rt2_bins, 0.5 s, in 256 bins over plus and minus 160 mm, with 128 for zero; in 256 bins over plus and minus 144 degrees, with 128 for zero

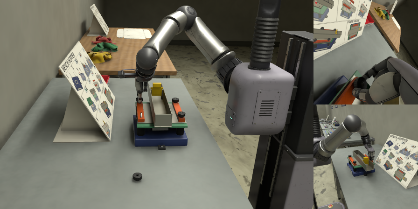R 415 -168 111, 0 0 -100, 4 -100 0, 11, tips 13 24 104, 12 56 105, 5 38 53, -9 36 47. Base. Camera 476 885 522, -11 -92 -38, -99 10 4

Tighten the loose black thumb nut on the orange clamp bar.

0 130 127 133 128 128 158 202 127 110 132 126 146 133 128 128 128 128 128 128 128 128 128
